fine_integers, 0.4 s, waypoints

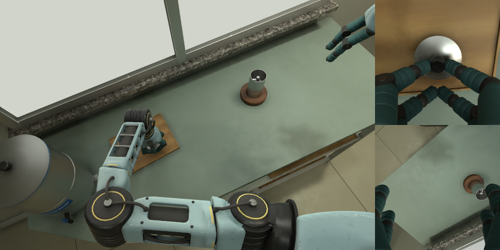R 474 38 421, 0 0 -100, 0 100 0, 112, tips 19 -66 131, 19 66 131, -19 66 131, -19 -66 131. L 291 577 38, -1 0 -100, 57 -82 0, 13, tips 19 15 130, 19 -14 131, -19 -6 128, -19 7 128. Base. Camera 22 300 864, 41 19 -89, 22 -97 -10
47422,3755,42056,-23,-31402,25,11170,1857,-6586,13115,1857,6571,13121,-1857,6571,13121,-1857,-6572,13120,29072,57672,3831,-29940,-9457,125,1280,1876,1464,13020,1857,-1435,13053,-1857,-611,12756,-1857,689,12763,0,0,0

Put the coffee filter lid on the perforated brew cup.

47437,3747,42053,-25,-31404,30,11170,1857,-6583,13116,1857,6567,13122,-1857,6567,13122,-1857,-6567,13122,34026,51966,9255,-29940,-9460,116,21,1877,779,12765,1857,-243,12624,-1857,-289,12616,-1857,327,12621,0,-13,-1
